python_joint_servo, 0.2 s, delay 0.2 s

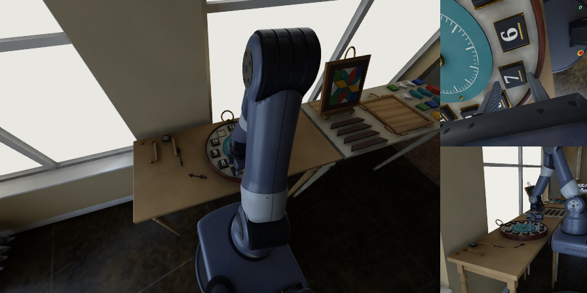R joints 11 31 124 1 25 -101, 334 -50 59, 0 0 -100, -100 1 0, 49. Torso joints 516. Base. Camera 10 131 734, 56 -18 -81, -30 -95 0
arm.servo_j([0.185, 0.545, 2.159, 0.010, 0.436, -1.760])
arm.gripper.move(0.049)
torso.move(0.516)
base.move(0.000, 0.000, 0.000)

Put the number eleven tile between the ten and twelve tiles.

arm.servo_j([-0.005, 0.578, 1.983, 0.018, 0.577, -1.517])
arm.gripper.move(0.054)
